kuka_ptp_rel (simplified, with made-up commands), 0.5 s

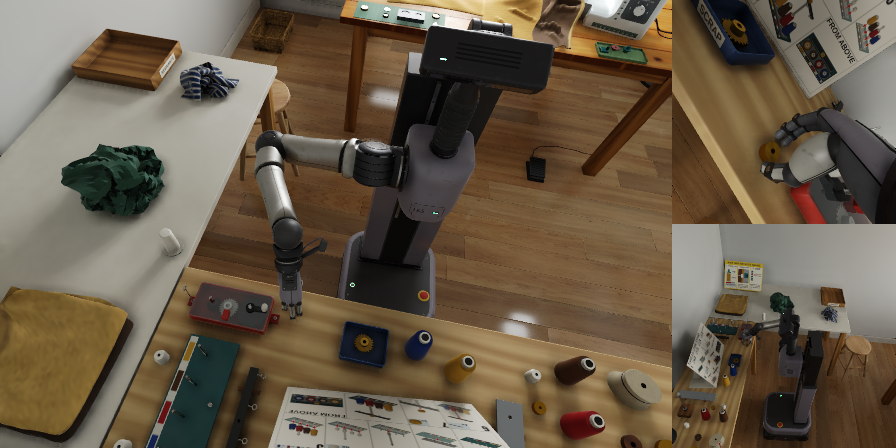R joints 117 106 64 130 -105 -59 16, 397 -302 792, 0 0 -100, 98 21 0, 32, tips 13 17 104, 20 62 105, 6 62 105, -8 34 55. Torso joints 610. Base. Camera 761 -202 1728, -55 -3 -83, -14 99 6

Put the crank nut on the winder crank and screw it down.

PTP_REL {A1 -0.41, A2 0.03, A3 -0.69, A4 -0.04, A5 -0.73, A6 0.88, A7 0.17}
GRIP(19.4)
SET_thumb({thumb_x -0.1, thumb_y 6.4, thumb_z 0.0})
SET_index({index_x 0.0, index_y -7.0, index_z 0.0})
SET_middle({middle_x 0.0, middle_y -6.9, middle_z 0.0})
